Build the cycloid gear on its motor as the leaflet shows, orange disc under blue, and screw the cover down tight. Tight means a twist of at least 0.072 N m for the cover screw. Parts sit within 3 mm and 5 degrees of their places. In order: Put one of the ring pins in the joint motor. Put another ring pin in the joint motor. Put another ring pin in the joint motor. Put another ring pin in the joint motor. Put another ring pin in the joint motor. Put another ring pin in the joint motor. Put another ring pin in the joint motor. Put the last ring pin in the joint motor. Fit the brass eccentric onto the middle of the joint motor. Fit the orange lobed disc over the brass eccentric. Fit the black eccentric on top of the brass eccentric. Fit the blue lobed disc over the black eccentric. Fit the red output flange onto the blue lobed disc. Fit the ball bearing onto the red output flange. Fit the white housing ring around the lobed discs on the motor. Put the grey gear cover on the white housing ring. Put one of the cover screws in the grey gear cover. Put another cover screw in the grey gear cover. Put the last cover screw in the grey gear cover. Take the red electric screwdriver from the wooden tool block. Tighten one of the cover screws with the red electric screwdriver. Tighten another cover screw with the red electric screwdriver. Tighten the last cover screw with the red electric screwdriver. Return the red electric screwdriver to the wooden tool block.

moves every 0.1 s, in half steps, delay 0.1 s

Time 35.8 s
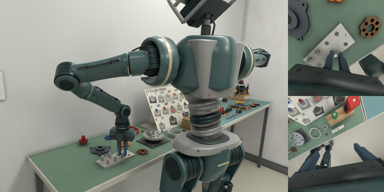C511 R595548567500600500588500547110e665505542 L476620478500600500598500479013e430523436

hold
hold
hold
L500476500
L504454505
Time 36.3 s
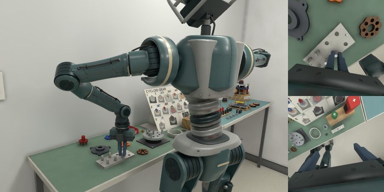C511 R595548567500600500588500547110e665505542 L476620478500600500598500479011e430523436

L521448524
L542452546e501494562
L559462562
L567476571
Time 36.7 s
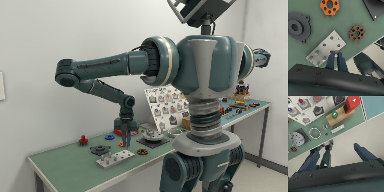C511 R595548567500600500588500547110e665505542 L482609484500600500598500479011e429521440

L570482575
L573482575
L573482575e543510605
L571482573e548504598
